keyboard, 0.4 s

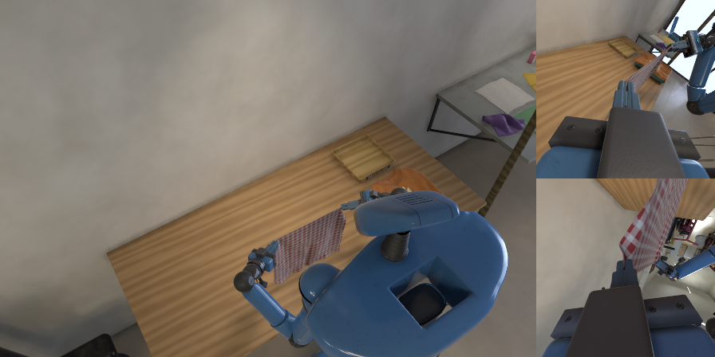R 268 1530 1116, -95 32 3, 12 45 -89, 2. L -23 1531 937, 49 27 83, 87 -21 -45, 2. Base. Camera 2741, -2 77 64, 100 3 0

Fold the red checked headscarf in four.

R> f1 s1 x1 L> s1 x2
